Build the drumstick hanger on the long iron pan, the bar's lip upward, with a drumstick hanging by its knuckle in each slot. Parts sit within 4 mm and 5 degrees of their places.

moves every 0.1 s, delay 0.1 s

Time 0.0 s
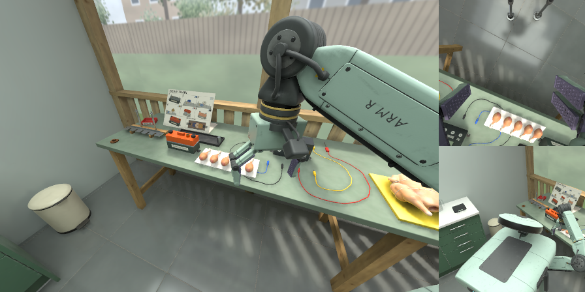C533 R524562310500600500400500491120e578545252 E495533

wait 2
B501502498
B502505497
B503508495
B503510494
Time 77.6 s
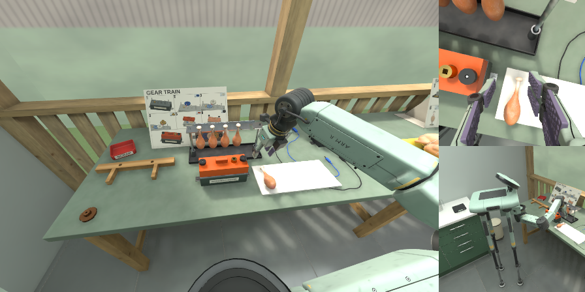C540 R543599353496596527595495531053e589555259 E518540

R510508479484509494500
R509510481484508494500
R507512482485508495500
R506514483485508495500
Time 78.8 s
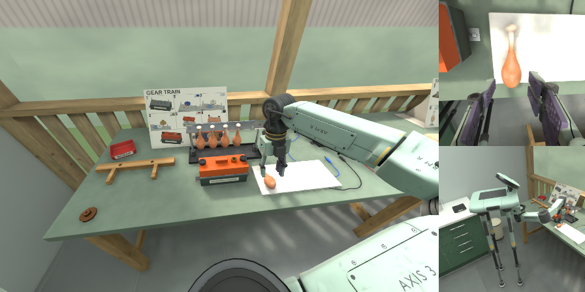C540 R548608339511599487599491513053e584547268 E518540

R501513500490501499500
R501518500487501498500
R501519499484501498500
R501518499484501498500
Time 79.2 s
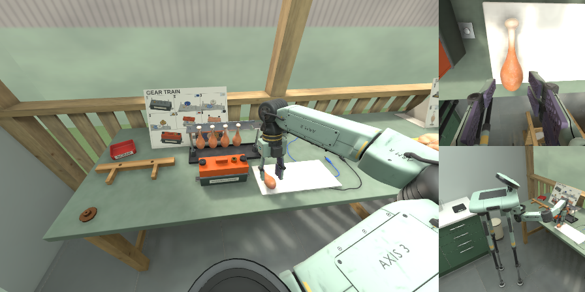C540 R549615339512594468599492513053e581550278 E518540

R502517499484501497500
R502513499488501498500
R500509499492501499500
R500504500496500499500
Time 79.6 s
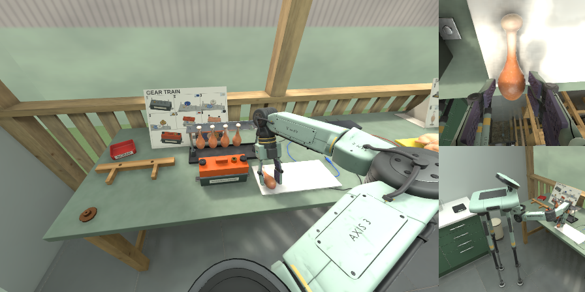C540 R549620339513586451599492513053e578553286 E518540

hold
hold
R500500500500500500477
hold
hold
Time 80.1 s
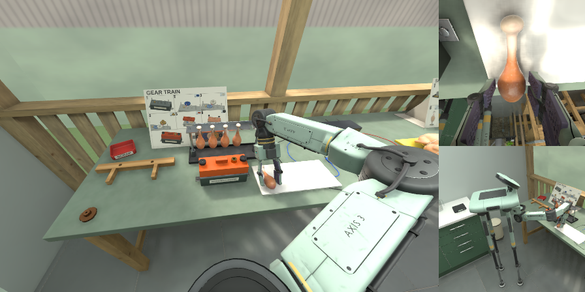C540 R549621339514585449599491513053e578554289 E518540

hold
hold
hold
hold
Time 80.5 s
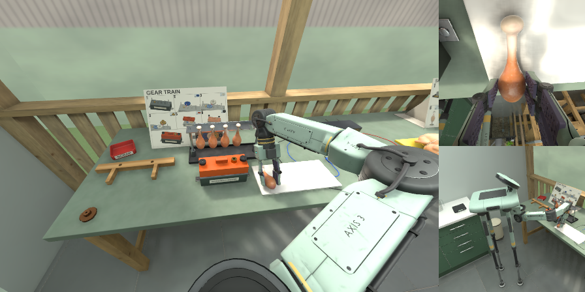C540 R549621339514585449599491513043e578554289 E518540

hold
R500499500501500500500
R500492500505500501500
R500484501509499501500
